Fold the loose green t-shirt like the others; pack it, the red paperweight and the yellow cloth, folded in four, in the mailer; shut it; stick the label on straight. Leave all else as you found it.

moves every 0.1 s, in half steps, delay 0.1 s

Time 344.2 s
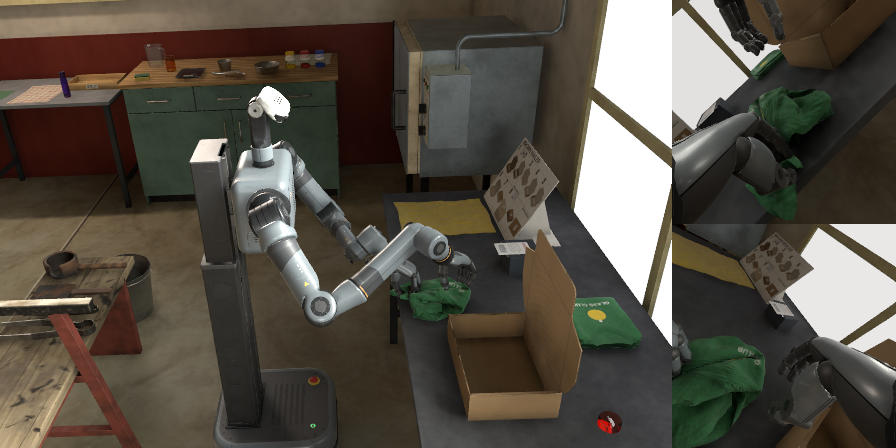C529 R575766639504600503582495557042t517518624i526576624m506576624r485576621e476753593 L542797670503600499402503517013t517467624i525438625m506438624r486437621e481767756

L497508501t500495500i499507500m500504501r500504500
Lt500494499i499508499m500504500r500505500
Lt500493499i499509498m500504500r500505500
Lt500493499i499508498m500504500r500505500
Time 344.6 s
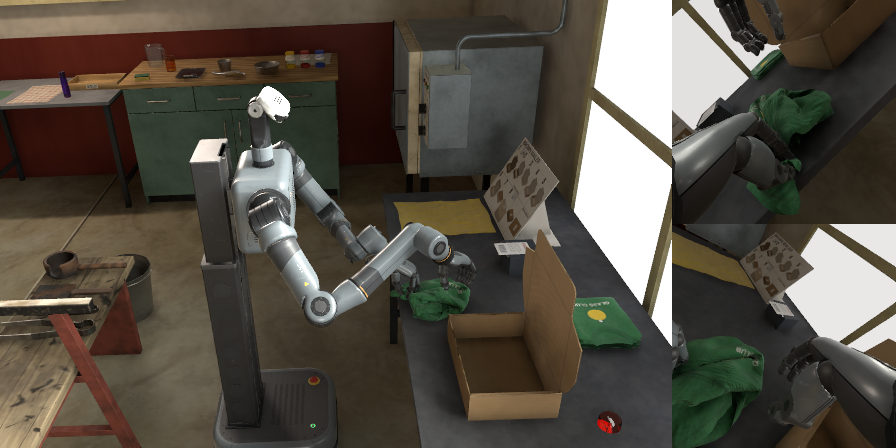C529 R575766639504600503582495557042t517518624i526576624m506576624r485576621e476753593 L542797669503600499402503517004t517463624i524444626m506443624r486442621e481767756

Lt501498499i500504499m500504500r500505500
Lt501490497i499508498m500501500r501507500
Lt503477491i499515494m500505497
Lt505466484i498522490m500508496
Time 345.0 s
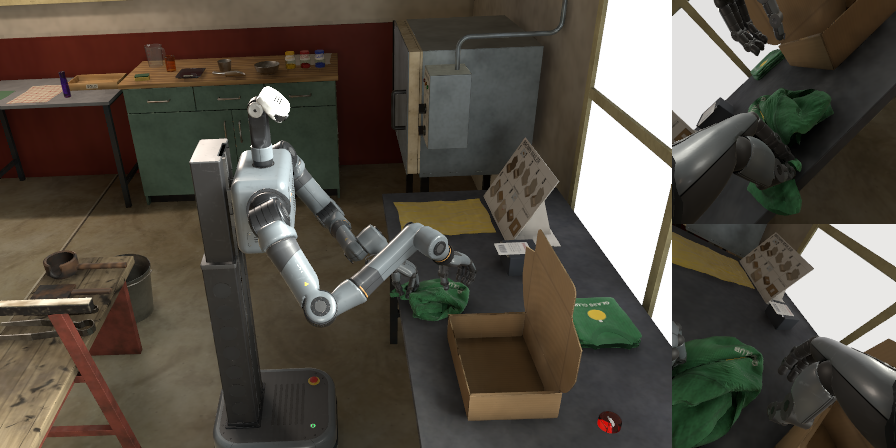C529 R575766639504600503582495557042t517518624i526576624m506576624r485576621e476753593 L542797669503600499402503517002t516464624i524446626m506445624r487449621e481767756

Lt506464482i498523489m500509496
hold
hold
L499508502
hold
hold
hold
L499510502
hold
L499508502
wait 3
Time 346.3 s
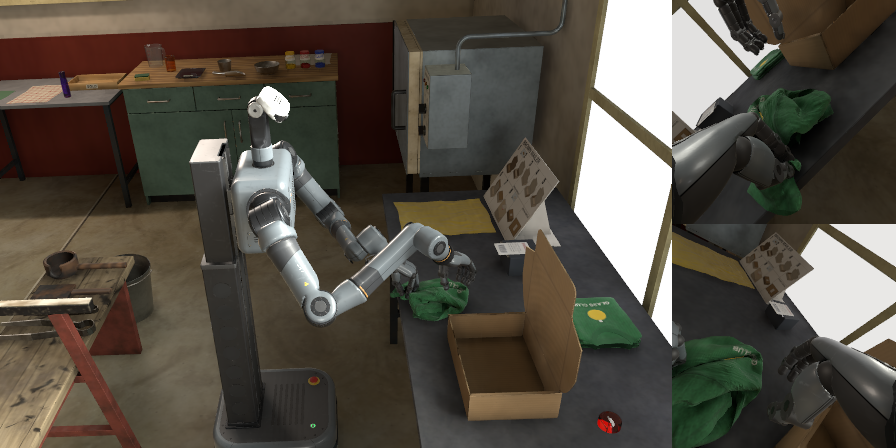C529 R575766639504600503582495557042t517518624i526576624m506576624r485576621e476753593 L542797669503600499402503517000t516462624i524446626m506446624r487452621e480767756

hold
L498500504
L497490507501500503500
L498478510
L498466514501500503500
L499462522t506465483
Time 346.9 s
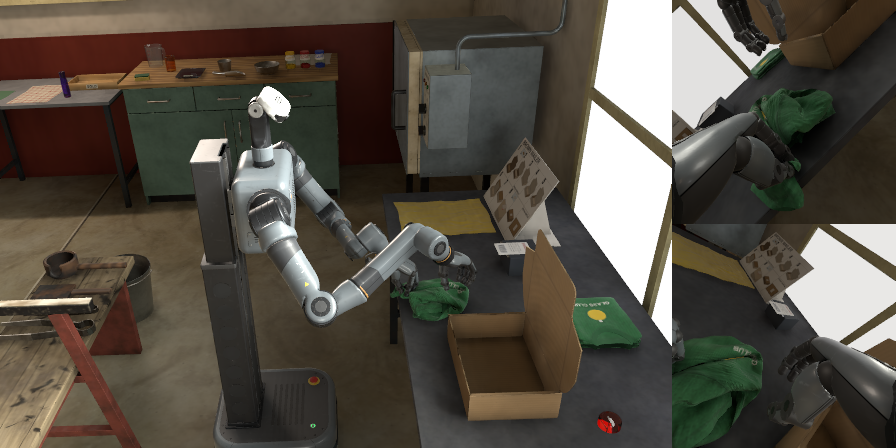C529 R575766639504600503582495557042t517518624i526576624m506576624r485576621e476753593 L541795671502600500402502517000t516462624i524446626m506446624r487452621e481767756

L501466527500502500500
L501470531
L501472533501502498500
L501472533501504498500
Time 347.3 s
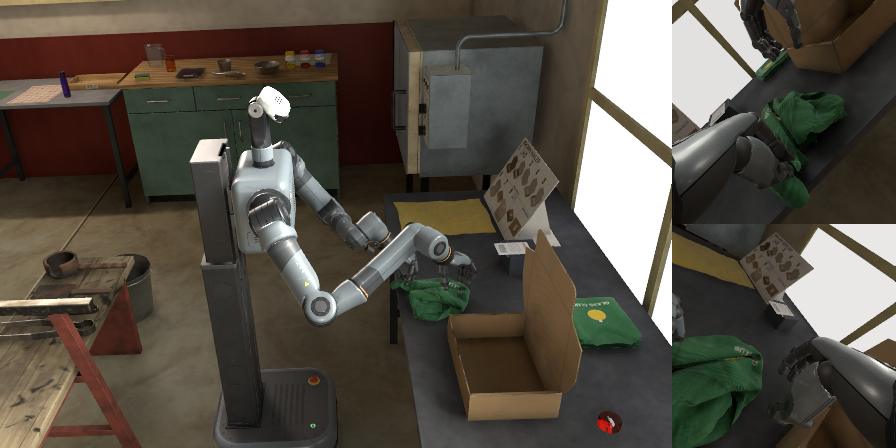C529 R575766639504600503582495557042t517518624i526576624m506576624r485576621e476753593 L542787677501600500402502518000t516461624i524446626m506445624r487452621e481766761

L501474533
L502476534499504497500i498524489
L503480537
L503482538501504498500e495492535
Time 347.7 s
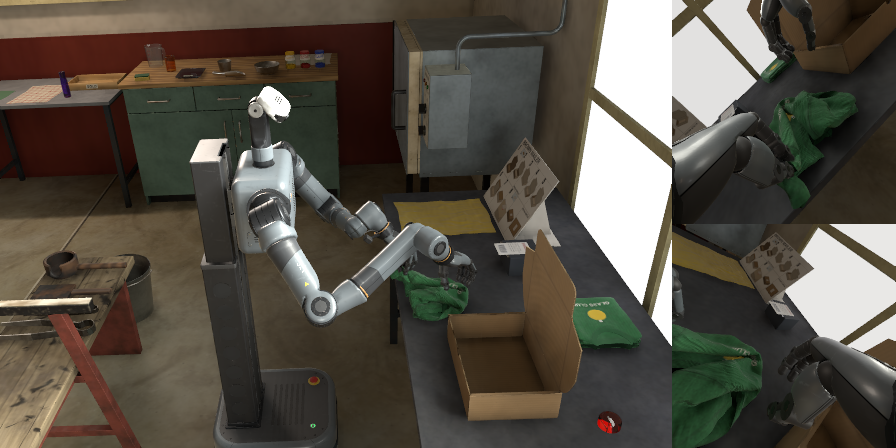C529 R575766639504600503582495557042t517518624i526576624m506576624r485576621e476753593 L542782683503600499402503521000t516461624i524446626m506445624r487452621e480765766

L504484539501504498500e495490537
L504484539499504497500
L504486539499504497500
L503490532
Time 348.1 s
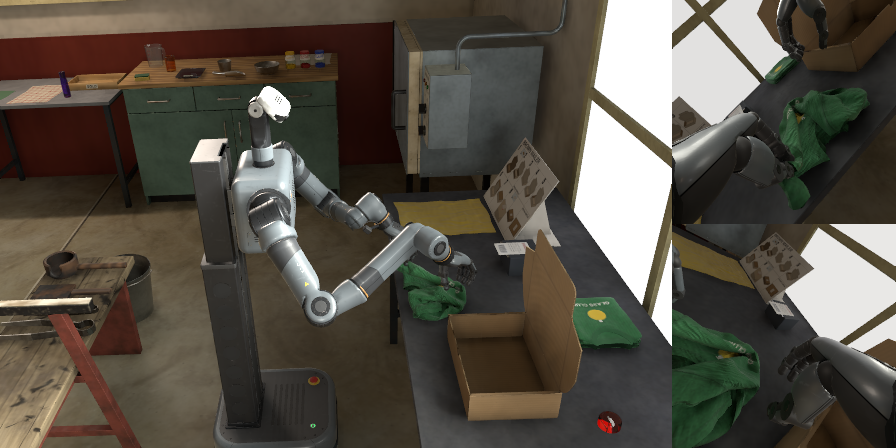C529 R575766639504600503582495557042t517518624i526576624m506576624r485576621e476753593 L543778692505600499403505524000t515461624i524446626m506445624r487452621e478764773

L503492523500502500500
L502496510500502500500
L501498503
hold
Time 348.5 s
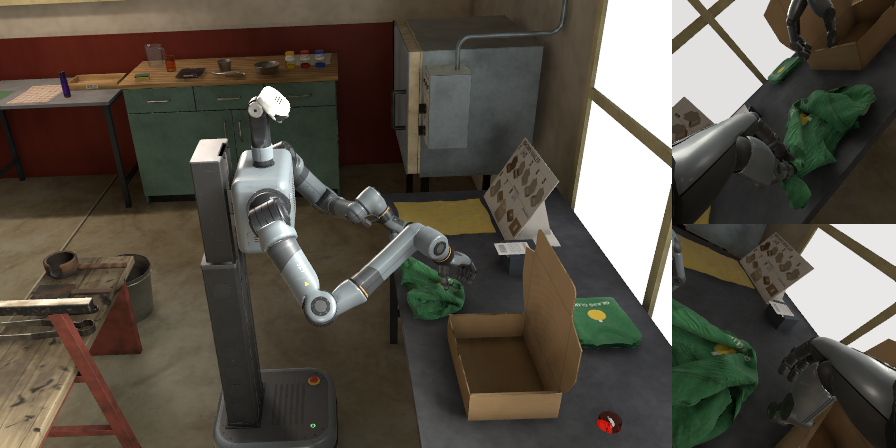C529 R575766639504600503582495557042t517518624i526576624m506576624r485576621e476753593 L543776697506600498403506526000t515461624i524446626m506445624r487452621e476763777

hold
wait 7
L499502508500502500500
L496504518501504498500
L494504528499504497500
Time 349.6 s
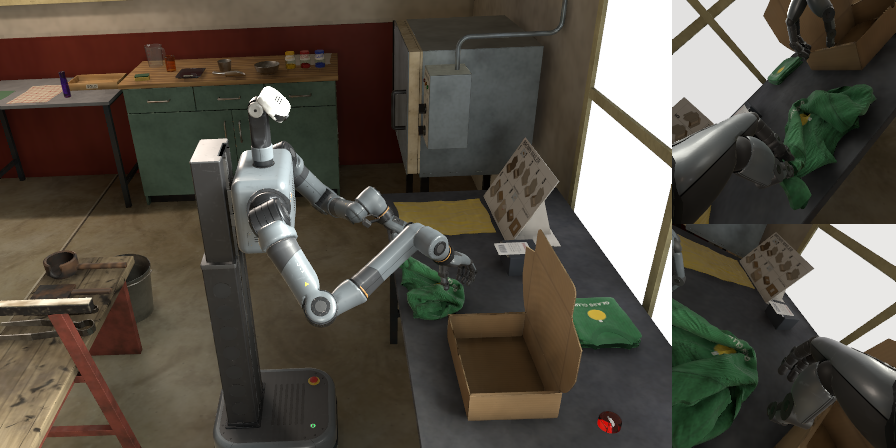C529 R575766639504600503582495557042t517518624i526576624m506576624r485576621e476753593 L543776697506600499404506526000t515461624i524446626m506445624r487452621e476763778

L492506534499506497500
L493508536498506499500
L494506539498506499500
L494506539501508498500
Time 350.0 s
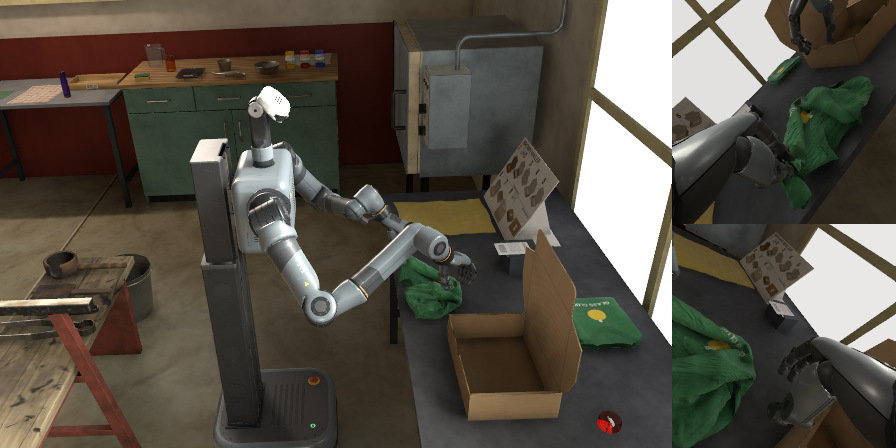C529 R575766639504600503582495557042t517518624i526576624m506576624r485576621e476753593 L542778704507600498405508530000t515461624i524446626m506445624r487452621e470762785

L496506538501508498500
L496506538500506500500
L496504538500506500500
L498504539500506500500
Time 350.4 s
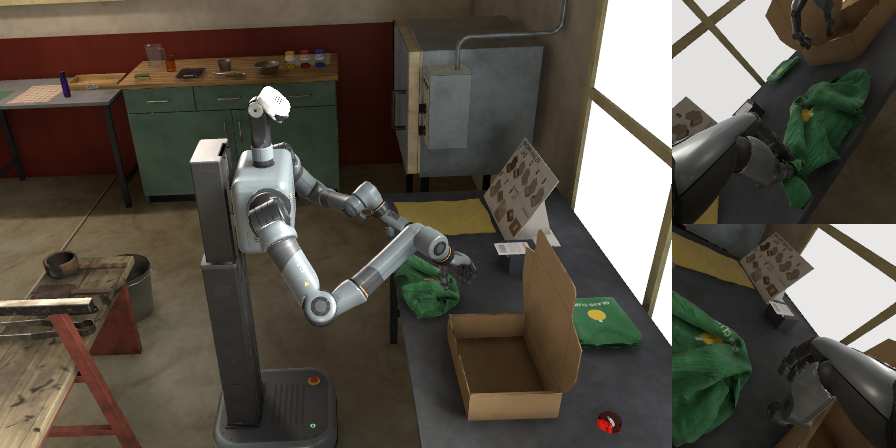C529 R575766639504600503582495557042t517518624i526576624m506576624r485576621e476753593 L541779713508600497407509535000t515461624i524446626m506445624r487452621e462759794

L501502538500506500500
L500504539500506500500
L501504538500506500500e479476532
L500502530500504500500
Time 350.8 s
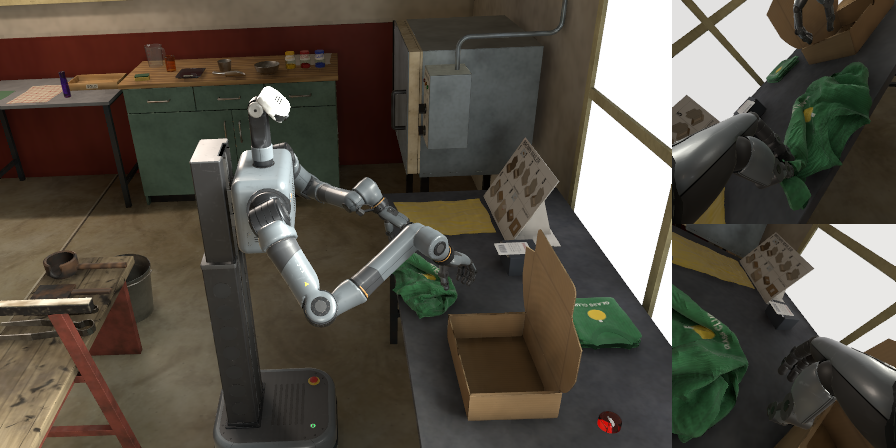C529 R575766639504600503582495557042t517518624i526576624m506576624r485576621e476753593 L541780720508600497408509539000t515461624i524446626m506445624r487452621e458756798

L499500522500504500500
L500500511
R500500500
hold
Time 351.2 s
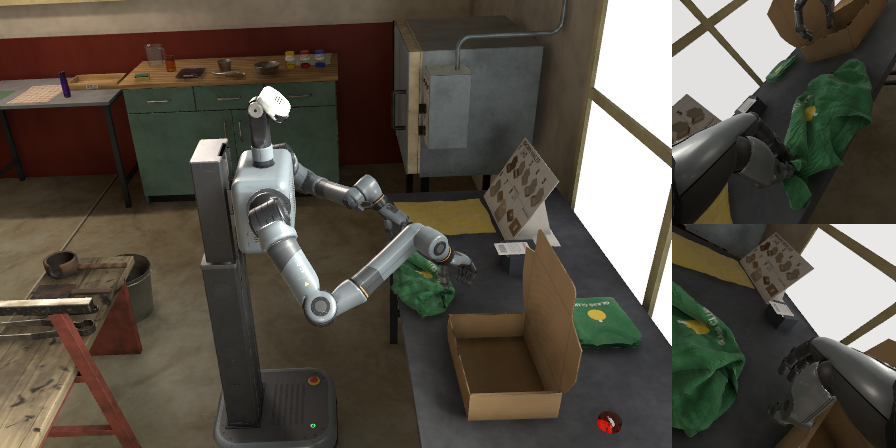C529 R575766639504600503582495557042t517518624i526576624m506576624r485576621e476753593 L541780725508600496410509542000t516461624i524446626m506445624r487452621e455753803

hold
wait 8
R488502508501502498500
R476506515502502495500
R463510525505504494500
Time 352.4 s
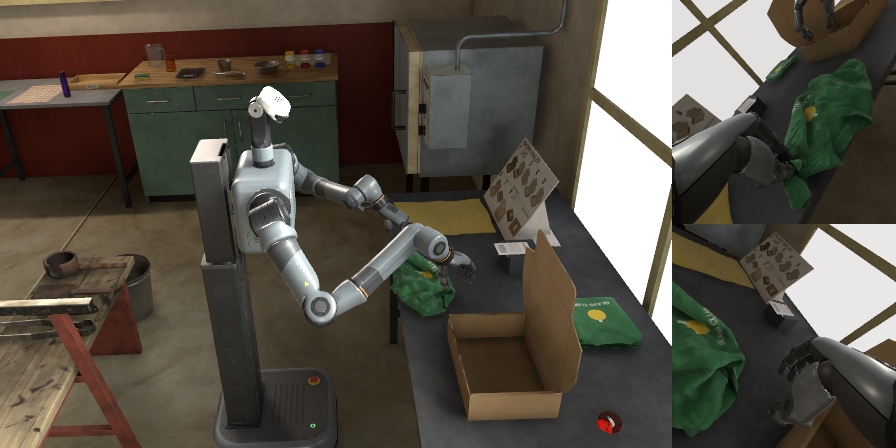C529 R574767640504600503582494557042t517518624i526576624m506576624r485576621e476753593 L541780725508600496410509542000t516461624i524446626m506445624r487452621e455753802

R452510533506506492500
R448512538506506492500
R448514538506506492500
R449514536507506490500
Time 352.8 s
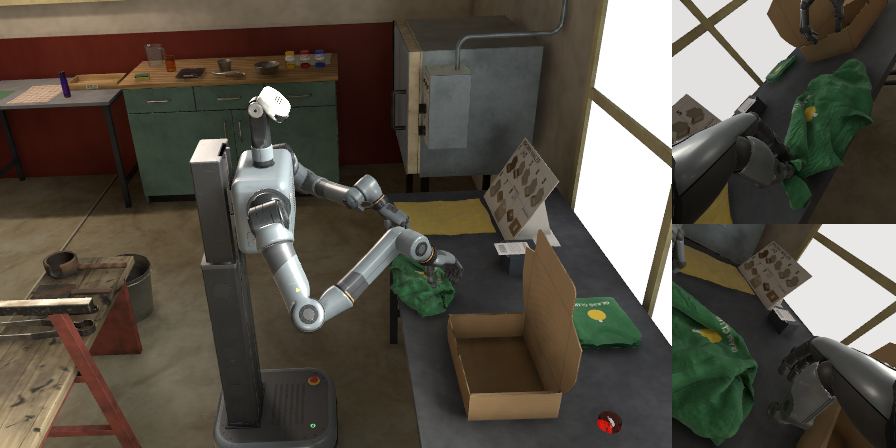C529 R565769646511599507583487554042t517518624i526576624m506576624r485576621e466759593 L541780725508600496410509542000t516461624i524446626m506445624r487452621e455753802

R449516536507506490500
R451518537507506490500
R451520537506506487500
R451520537506506487500
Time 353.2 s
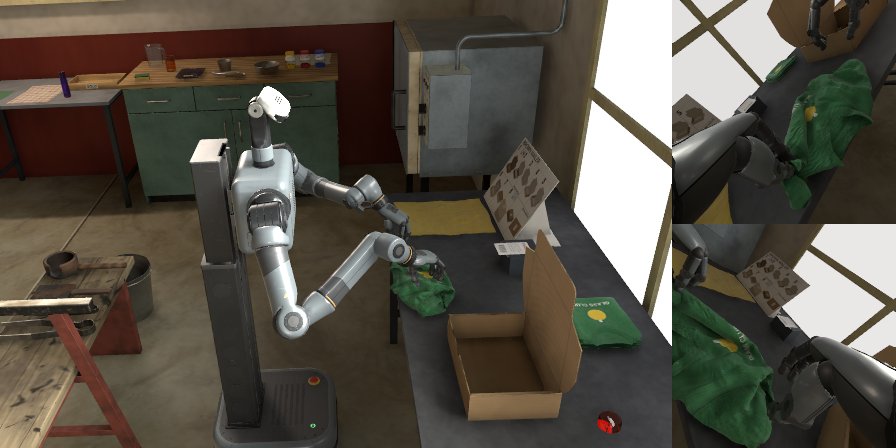C529 R555772654519598511585478549042t517518624i526576624m506576624r485576621e453765595 L541780725508600496410509542000t516461624i524446626m506445624r487452621e455753802

R452522538508506486500
R452524538509508484500
R453524536507508485500
R457528533505506489500
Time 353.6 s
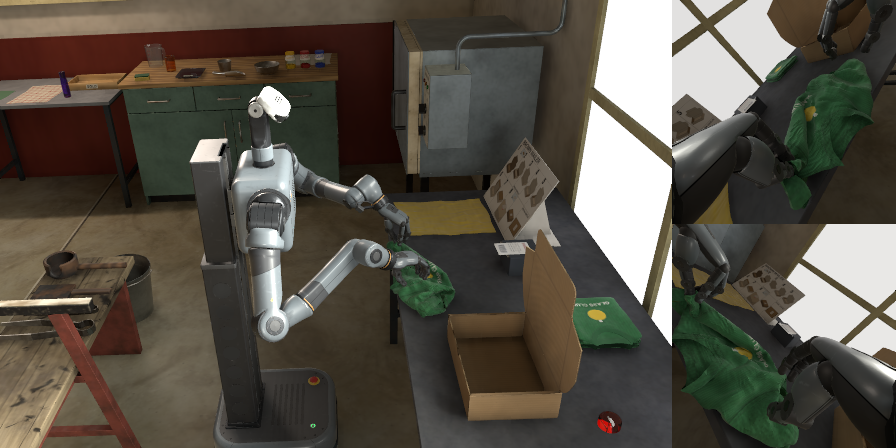C529 R544776663530594516584466543042t517518624i526576624m506576624r485576621e437770601 L541780725508600496410509542000t516461624i524446626m506445624r487452621e455753802

R462534531504504491500
R473536525
R484530517
R493516506
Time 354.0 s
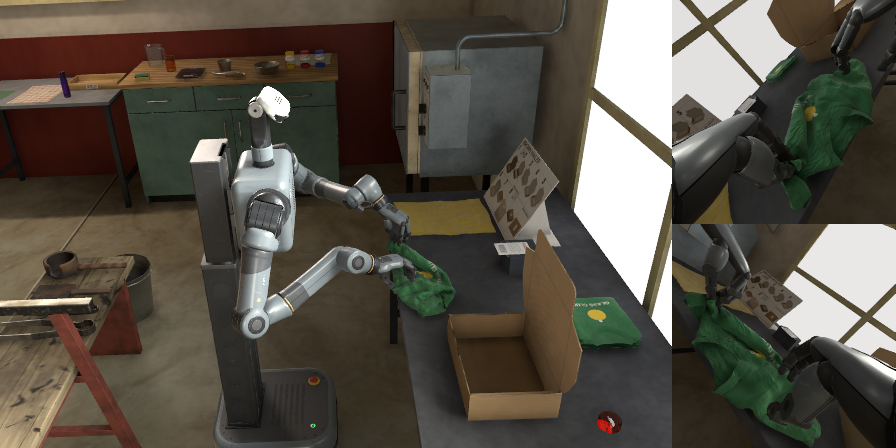C529 R536783670537591517583459539042t517518624i526576624m506576624r485576621e423772610 L541780725508600496410509542000t516461624i524446626m506445624r487452621e455753802

R497506501
hold
hold
R500506500
R499514497
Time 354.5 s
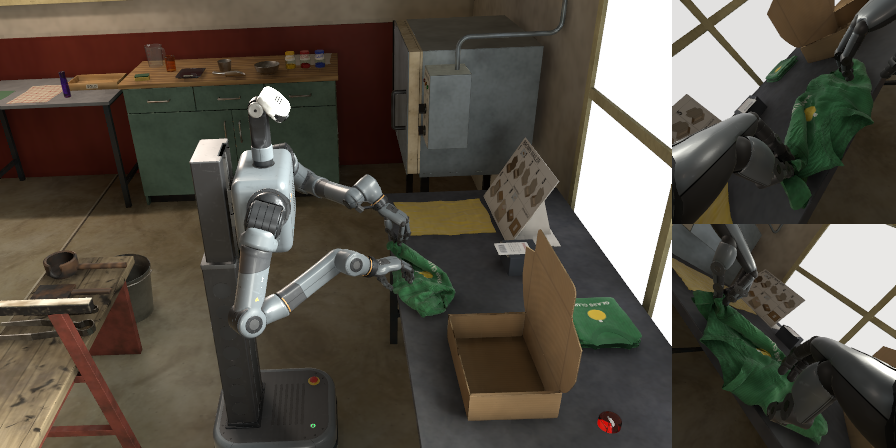C529 R536785670537591517583459539042t517518624i526576624m506576624r485576621e422772610 L541780725508600496410509542000t516461624i524446626m506445624r487452621e455753802

R499524497
R497530497
R497532497502500501500
R497532497
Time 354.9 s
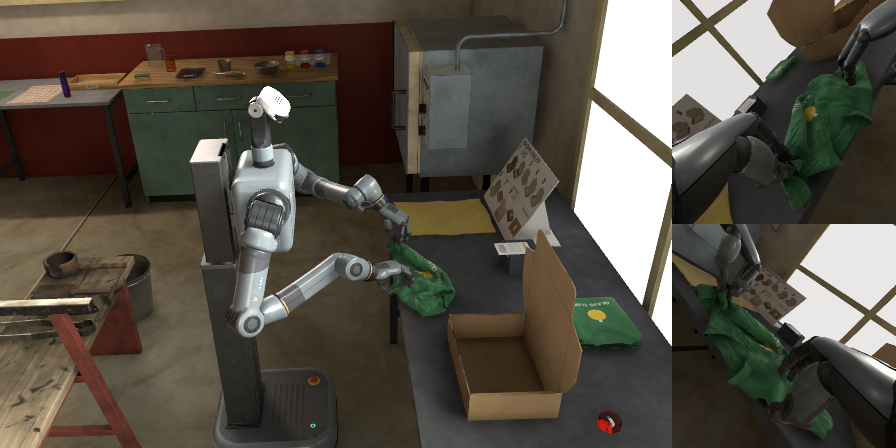C529 R535789670537591517583459539042t517518624i526576624m506576624r485576621e420772610 L541780725508600496410509542000t516461624i524446626m506445624r487452621e455753802

R499532497
R498532499
R498526499
R498518499
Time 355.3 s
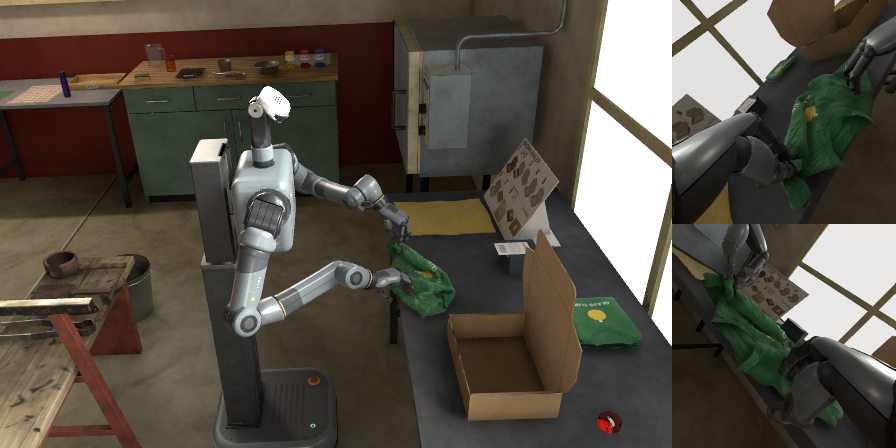C529 R535797670537591518583459539042t517518624i526576624m506576624r485576621e418772611 L541780725508600496410509542000t516461624i524446626m506445624r487452621e455753802

R499510497
hold
hold
hold
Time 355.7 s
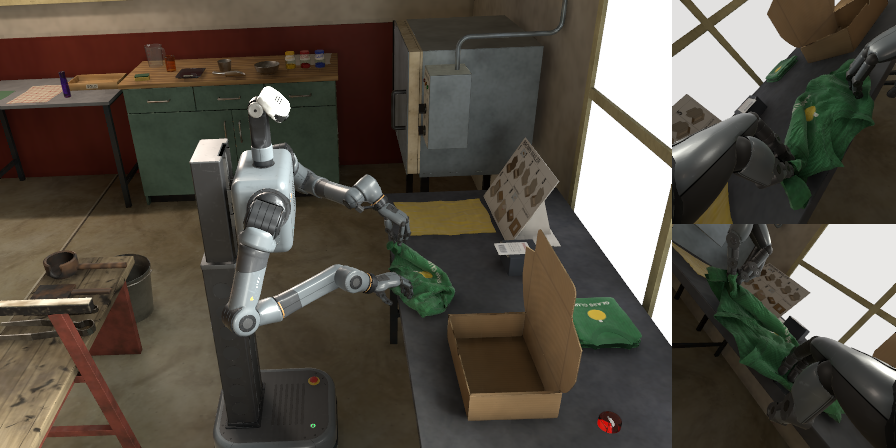C529 R535799669537591518583459539042t517518624i526576624m506576624r485576621e417772611 L541780725508600496410509542000t516461624i524446626m506445624r487452621e455753802

hold
hold
R500502500
hold
R502502501
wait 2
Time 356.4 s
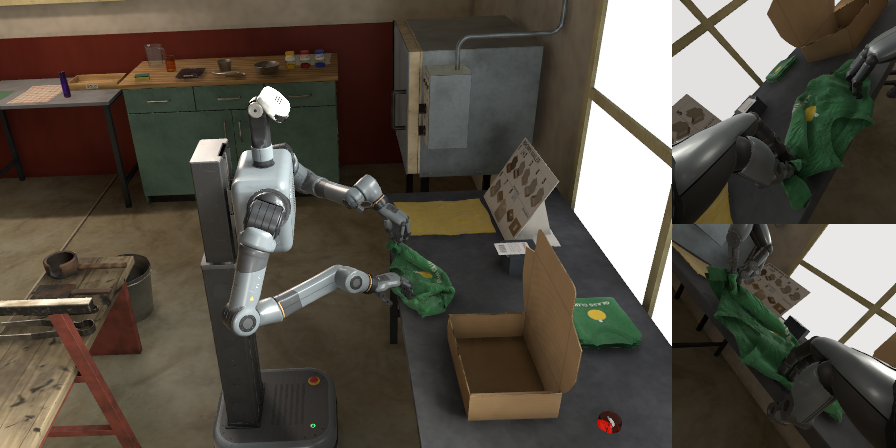C529 R535799669537591518583459539042t517518624i526576624m506576624r485576621e418772611 L541780725508600496410509542000t516461624i524446626m506445624r487452621e455753802

R500502500
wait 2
Rm500499500
Rt500505500i500496500m500496500r500495500
R500498500
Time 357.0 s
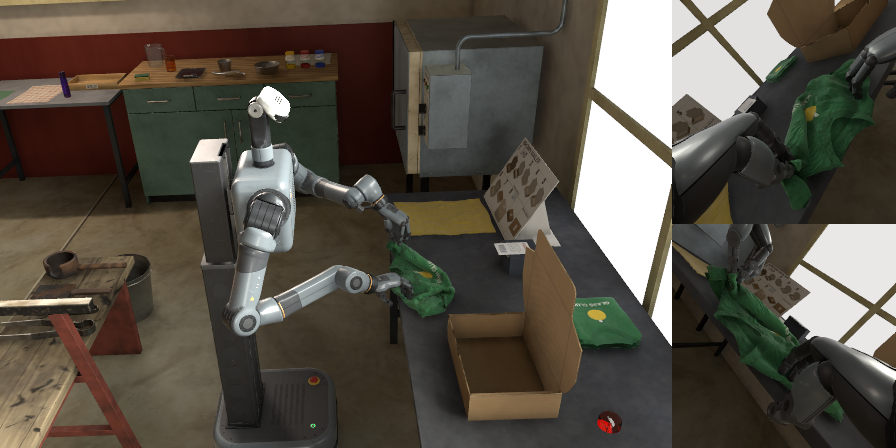C529 R535799669537591518583459539042t517518624i526576624m506576624r485576621e418772611 L541780725508600496410509542000t516461624i524446626m506445624r487452621e455753802

Rt500505500i500496500m500496500r500495500
R500498500t500504500i500496500m500496500r500495500
R500498500t500504500i500496500m500496500r500495500
Rt500504500i500496500m500496500r500495500
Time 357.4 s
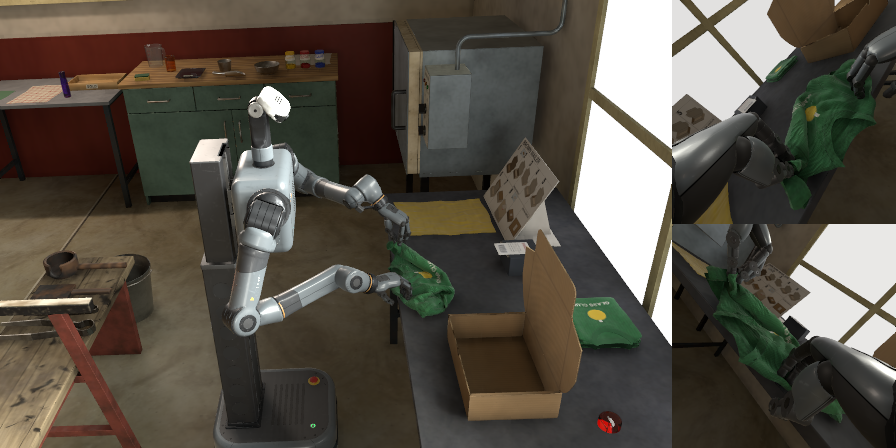C529 R535799669537591518583459539031t517524624i526571624m506571624r485569621e418772611 L541780725508600496410509542000t516461624i524446626m506445624r487452621e455753802

R500498500t500504500i500496500m500496500r500495500
Rt499504500i500496500m500496500r500495500
R500498500t499504500i500496500m500495500r500495500
R500498500t500504500i500495500m500495500r500495500
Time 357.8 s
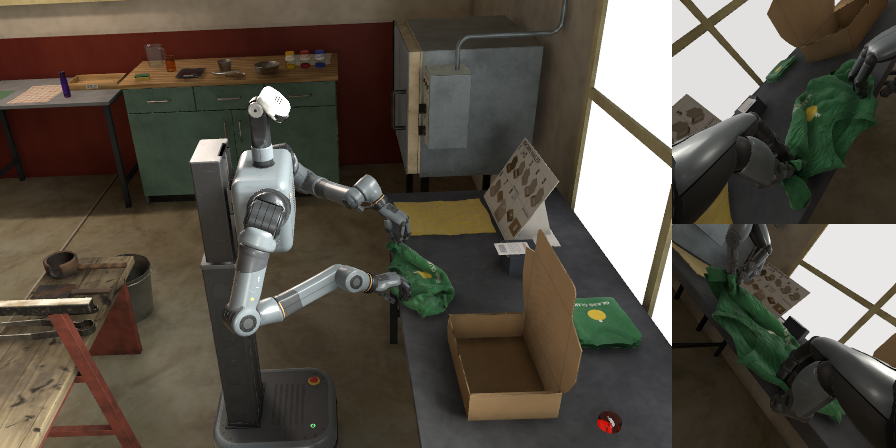C529 R535799669537591518583459539021t517529624i525566625m506566624r486562621e418772611 L541780725508600496410509542000t516461624i524446626m506445624r487452621e455753802

R500498500t500505500i500495500m500495500r500495500
R498498499t500505500i500495500m500495500r500495500
R498498499t500505500i500495500m500495500r500495500
R500498500t500505500i500495500m500495500r500495500
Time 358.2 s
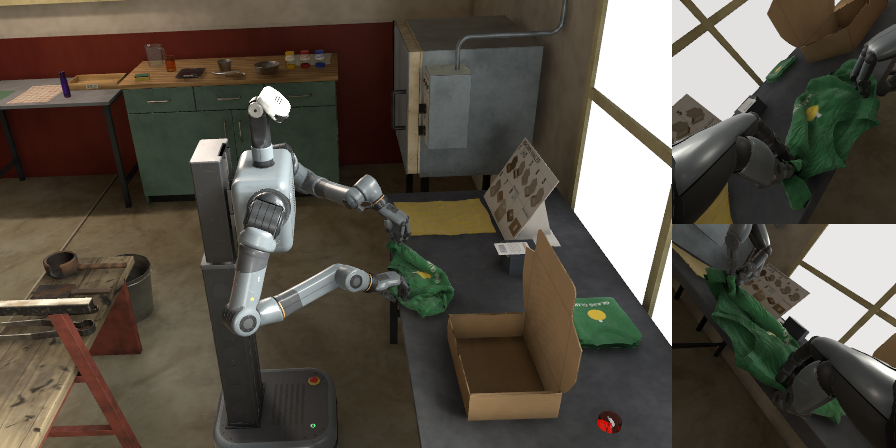C529 R535798669537591518583459539010t517534624i525561625m506560625r487556621e418772611 L541780725508600496410509542000t516461624i524446626m506445624r487452621e455753802

Rt500505500i499495500m500495500r500495500
Rt500505500i499494500m500494500r500495500
Rt500505500i499494500m500494500r500495500
R500504500t500506499i499493499m500493499
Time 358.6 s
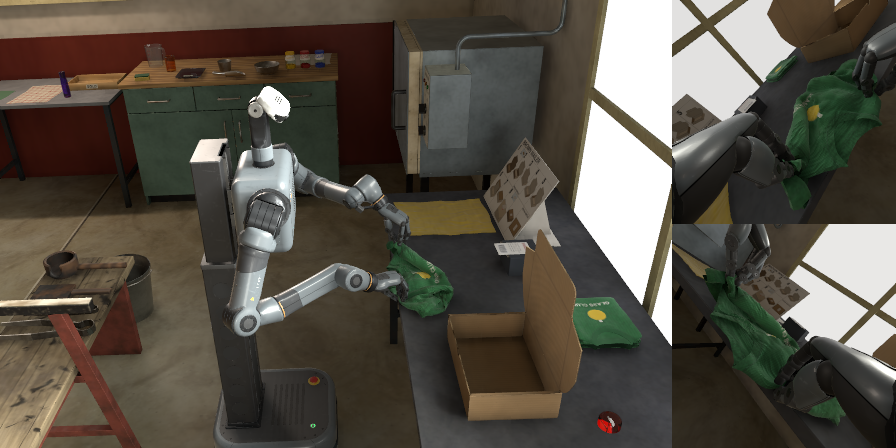C529 R535798670537591518583459539000t517539624i524556625m506556626r487550621e418772611 L541780725508600496410509542000t516461624i524446626m506445624r487452621e455753802

Rt500508499i499492498m500497498
Rt502516494i499490496m500493496
Rt504528488i499483493m500489495
R500504500t506537481i498477489m500486493
hold
Rt506535482
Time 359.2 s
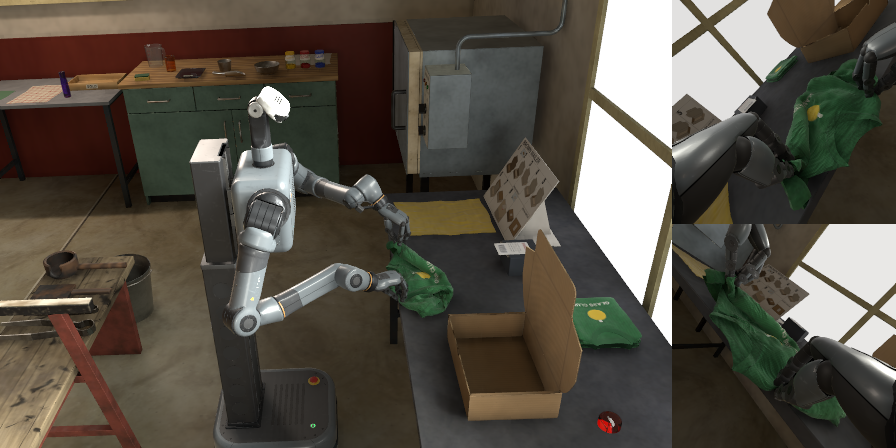C529 R535797670537591518582459539000t515541624i524553626m506555626r487548621e418772611 L541780725508600496410509542000t516461624i524446626m506445624r487452621e455753802

hold
R499500497
R500494496497500501500
R501482492
R502470490 L500500500
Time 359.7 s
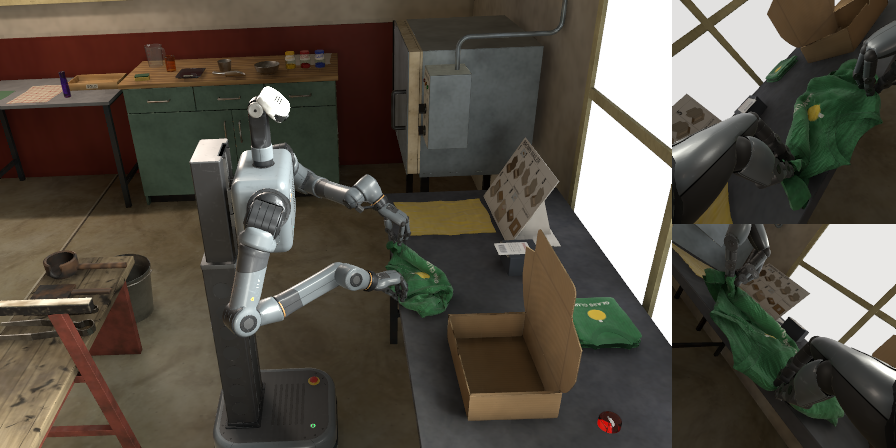C529 R535796669537592517583460539000t515542624i524553625m506555626r487548621e419772610 L541780725508600496410509542000t516461624i524446626m506445624r487452621e455753802

R503466488499502502500
R505464485498502505500
R507466484497504507500
R510466483497504507500
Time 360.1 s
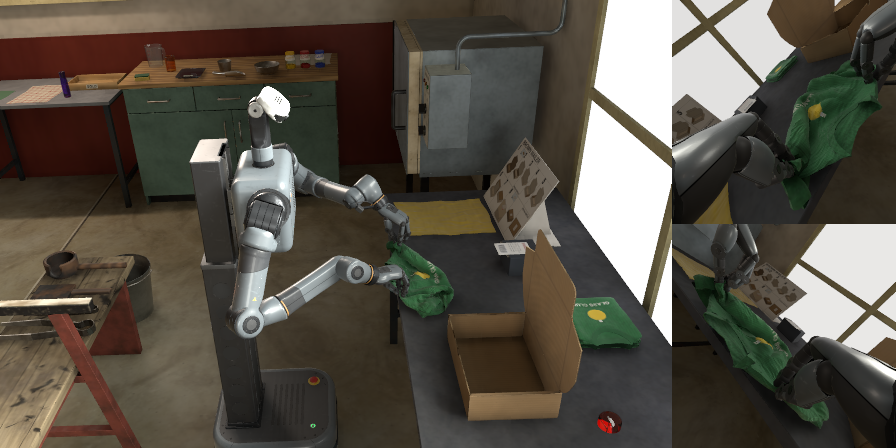C529 R536789665534593515585463538000t515542624i524553625m506555626r487548621e422771607 L541780725508600496410509542000t516461624i524446626m506445624r487452621e455753802

R511468481497504507500
R509468480497504507500
R507472484498504505500
R506476487498502505500
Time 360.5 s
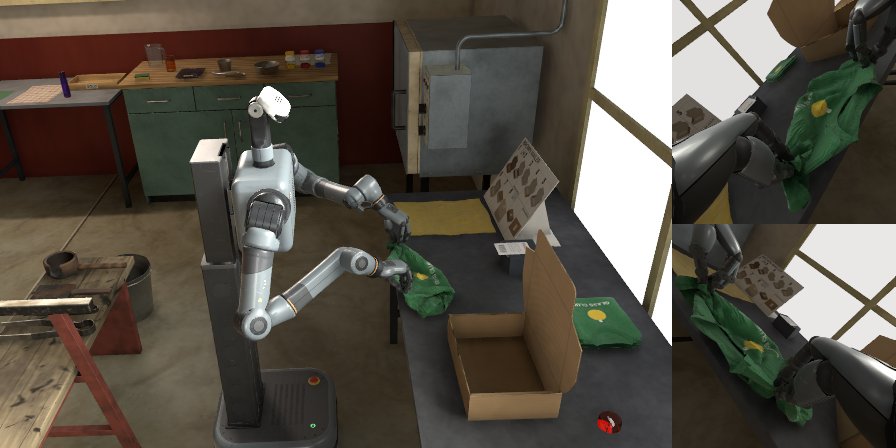C529 R538782661530595512587468536000t515542624i524553625m506555626r487548621e428771604 L541780725508600496410509542000t516461624i524446626m506445624r487452621e455753802

R504486491
R502494496
hold
hold
hold
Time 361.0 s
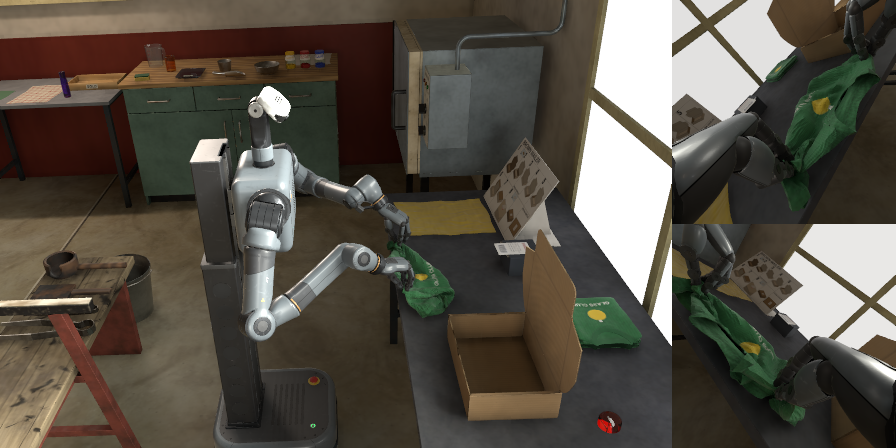C529 R538780660528595511588470536000t515542624i524553625m506555626r487548621e430771603 L541780725508600496410509542000t516461624i524446626m506445624r487452621e455753802

hold
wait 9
R504488500500502500500 L504490502499498497500
R508476501501504498500 L507476503498498495500
R514462502501504498500 L510462507497496492500
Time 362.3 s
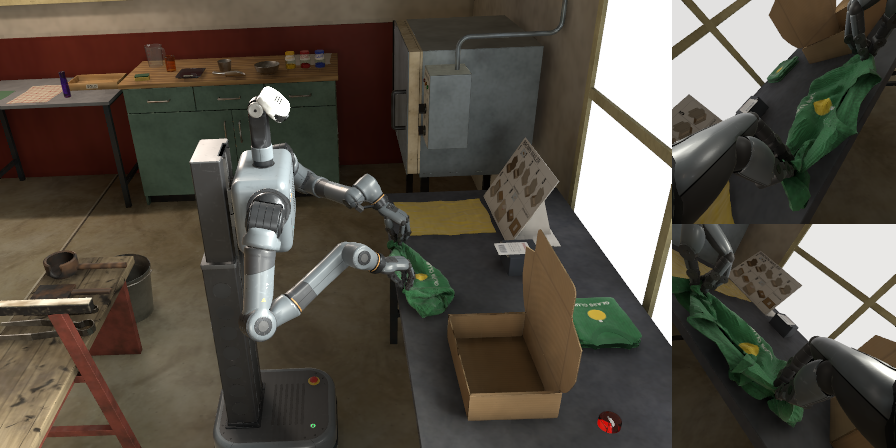C529 R539778660529595511588469535000t515542624i524553625m506555626r487548621e431771604 L542778726510599496409511541000t516461624i524446626m506445624r487452621e455753803

R517452501501504498500 L512452508496494489500
R519446502502506496500 L514448508495494487500
R519448502502506496500 L515448507495494487500
R519448502502506496500 L515450507496494489500
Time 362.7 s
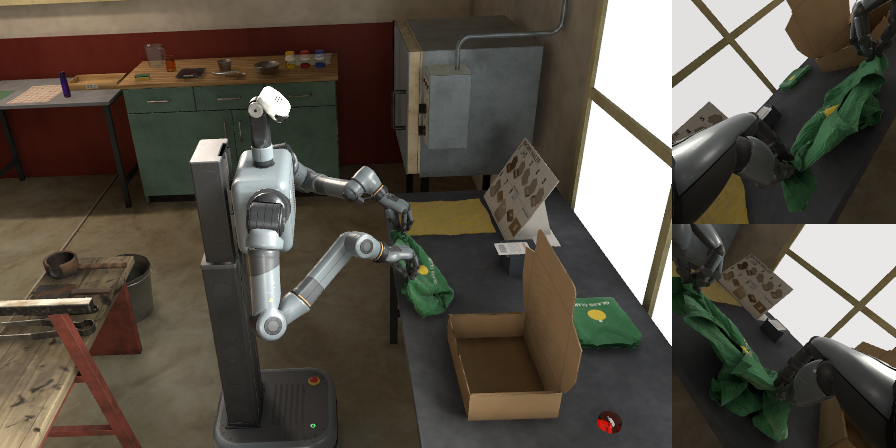C529 R543769660531595511589467532000t515542624i524553625m506555626r487548621e437772605 L544768727518598493409519537000t516461624i524446626m506445624r487452621e455752803

R519446502502504496500 L515448507496494489500
R519448502502504496500 L516448507496494489500
R519448502501504494500 L515448505495494487500
R519448502501504492500 L515448505495496487500
